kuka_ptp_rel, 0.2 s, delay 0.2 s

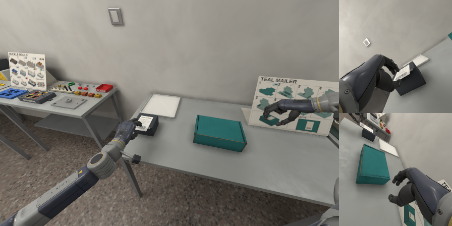R joints 66 75 -36 53 88 -99 -61, 511 -496 169, 15 14 -98, 72 67 21, 36, tips 15 22 124, 23 72 125, 6 73 125, -10 40 66, -22 39 60. L joints 71 52 -103 116 -21 -34 72, 551 140 95, 72 -20 -67, -65 17 -74, 22, tips 15 -28 124, 24 -65 126, 6 -65 125, -10 -40 66, -21 -39 59. Torso joints 416. Base. Head -2 38. Camera 119 -4 539, 78 -3 -62, -4 -100 0

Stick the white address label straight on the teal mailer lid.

R: GRIP(36.0)
L: PTP_REL {A1 -2.13, A2 0.00, A3 1.55, A4 -1.76, A5 0.34, A6 0.17, A7 0.01}
L: GRIP(21.6)
